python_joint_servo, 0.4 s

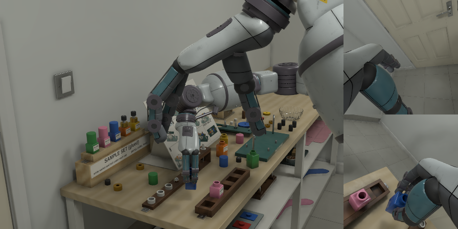R joints 112 60 -84 94 116 -67 -59, 723 -277 108, 2 0 -100, 7 100 0, 30, tips 21 33 153, 34 83 155, 9 83 155. L joints 117 55 -35 99 70 -112 29, 699 397 518, 0 0 -100, -100 0 0, 119, tips 21 14 152, 30 -130 154, 6 -130 154. Torso joints 397. Base. Camera 731 994 733, 4 -95 -31, -100 -3 -3
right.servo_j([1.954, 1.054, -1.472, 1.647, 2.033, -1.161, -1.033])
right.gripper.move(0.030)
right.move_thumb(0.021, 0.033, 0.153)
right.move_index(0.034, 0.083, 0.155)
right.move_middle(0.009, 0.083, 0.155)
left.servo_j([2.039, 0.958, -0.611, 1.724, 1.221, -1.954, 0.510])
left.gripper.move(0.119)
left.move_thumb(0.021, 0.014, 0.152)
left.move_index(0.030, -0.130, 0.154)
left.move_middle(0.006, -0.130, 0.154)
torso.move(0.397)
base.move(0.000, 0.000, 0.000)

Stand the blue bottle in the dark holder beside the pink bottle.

right.servo_j([1.973, 1.053, -1.428, 1.629, 2.154, -1.567, -1.501])
right.gripper.move(0.015)
right.move_thumb(0.025, 0.067, 0.141)
right.move_index(0.032, 0.064, 0.150)
right.move_middle(0.008, 0.066, 0.148)
left.servo_j([2.037, 0.959, -0.611, 1.726, 1.222, -1.953, 0.511])
